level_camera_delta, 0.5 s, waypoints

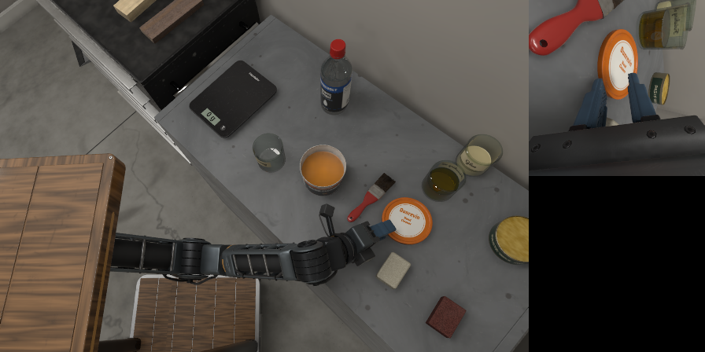R 155 893 199, 75 53 38, 47 -85 25, 30. Camera 932, -13 92 36, 99 14 0

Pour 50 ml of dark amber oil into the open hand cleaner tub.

R498492499503501503500
